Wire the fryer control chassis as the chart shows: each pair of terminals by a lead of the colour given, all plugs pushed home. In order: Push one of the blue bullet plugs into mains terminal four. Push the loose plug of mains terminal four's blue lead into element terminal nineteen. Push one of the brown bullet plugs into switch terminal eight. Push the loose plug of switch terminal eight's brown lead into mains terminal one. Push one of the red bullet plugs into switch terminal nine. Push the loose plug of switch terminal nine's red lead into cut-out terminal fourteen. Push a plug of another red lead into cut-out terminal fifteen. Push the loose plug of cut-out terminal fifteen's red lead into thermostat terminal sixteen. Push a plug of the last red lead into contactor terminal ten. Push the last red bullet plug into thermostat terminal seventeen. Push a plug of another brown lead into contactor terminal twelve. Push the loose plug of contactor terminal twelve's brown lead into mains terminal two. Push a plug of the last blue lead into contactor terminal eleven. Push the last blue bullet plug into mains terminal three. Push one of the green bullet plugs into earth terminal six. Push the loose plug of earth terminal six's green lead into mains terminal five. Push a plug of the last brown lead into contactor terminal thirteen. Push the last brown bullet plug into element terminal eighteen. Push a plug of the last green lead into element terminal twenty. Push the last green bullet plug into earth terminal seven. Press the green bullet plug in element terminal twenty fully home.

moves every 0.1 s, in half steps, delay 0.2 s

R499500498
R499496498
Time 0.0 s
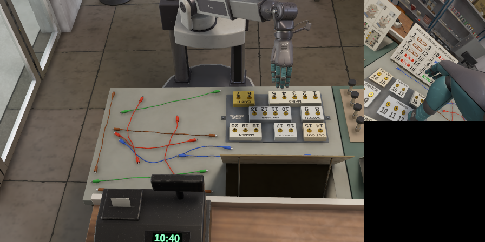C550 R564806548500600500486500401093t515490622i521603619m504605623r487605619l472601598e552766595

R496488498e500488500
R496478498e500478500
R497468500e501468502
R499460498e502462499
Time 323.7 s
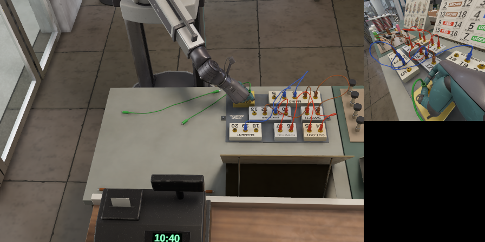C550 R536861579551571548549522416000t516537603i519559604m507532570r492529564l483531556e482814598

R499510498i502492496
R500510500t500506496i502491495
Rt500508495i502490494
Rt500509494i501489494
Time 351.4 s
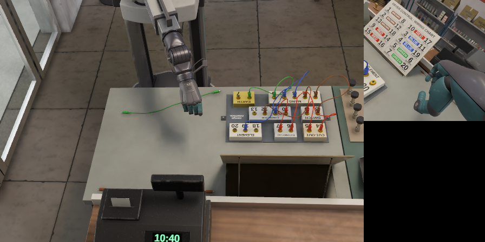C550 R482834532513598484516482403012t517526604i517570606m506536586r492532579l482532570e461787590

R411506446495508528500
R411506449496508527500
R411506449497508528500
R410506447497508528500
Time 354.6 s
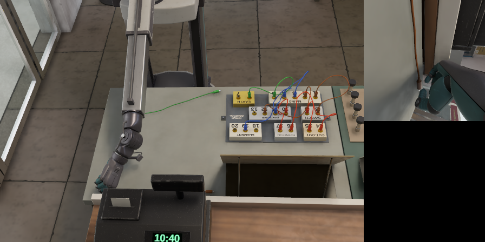C550 R382871477423564497504500400003t517531603i518564604m506535586r492531577l482532569e419828530

hold
hold
R499504498500500497500t500501500i500499500
R499506498t500505500i500496500
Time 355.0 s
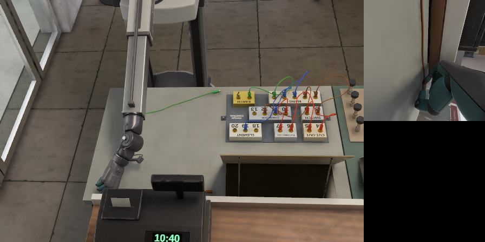C550 R382874477423564497504500400007t517529604i518566605m506536586r492531578l482532570e419831530

R497506500500500497500
R497506500502500496500i500496500
Rt500502500i501495499
R498508501500500497500t500502500
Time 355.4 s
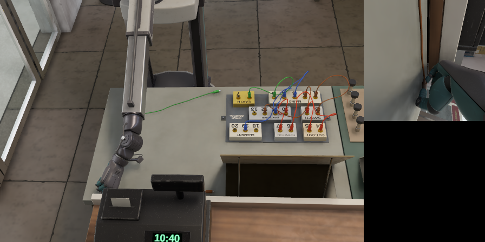C550 R382874477424565496505500400003t517533604i518565605m506536586r492531578l482532570e419831530

R498508501500500497500i501495499
Rt500502500i501495499
R498508501502500499500t500502500
Rt500502500i501495499
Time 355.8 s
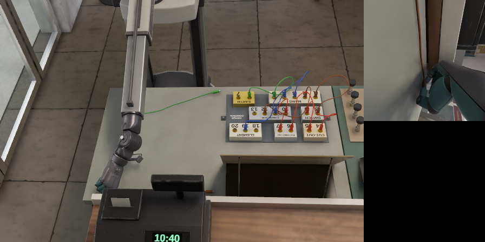C550 R382874477426567496505500400000t517535604i518563605m506536586r492531578l482532570e418830530

Rt501502500
Rt501500499i501498499r500500499
Rt501504497i501494497m500499497r500499496l501500498
R498504501t501508494i502490494m500498496l502499496
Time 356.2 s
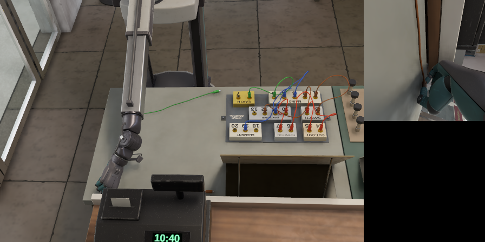C550 R383874477426567496505500400000t517537604i518561605m506536586r492531578l482532570e418830530

R498500501t501509495m500498496r500499496
R498496501t501510494i502490495m500498496r500499496l502499496
R500490500t501507496i501494498m500498496r500499496l501499496
R503482497t501504498i500498500m500499496r500499496l501499496
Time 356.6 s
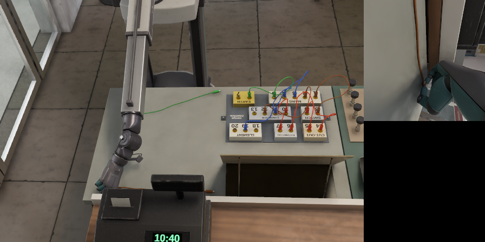C550 R382874477426567497504500400000t517537603i519559603m506534582r492530575l483531566e418830530

R504476499m500499496r500499496l501499496
R503484500m500499496r500499496
R500494500i501496498m500499496r500499496l500500498
Rt501506497i501495498m500499496r500499496
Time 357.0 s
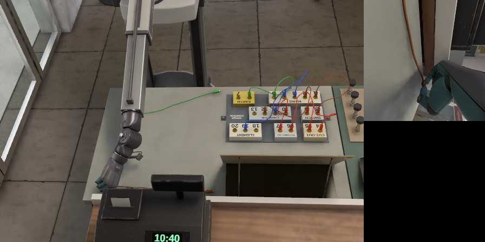C550 R383870477426567497505500400000t518537604i519559604m507533577r492529570l484530561e418827530

hold
R500496500m500500497r500500496l500501499
R505480506499500498500
R514462517496500495500
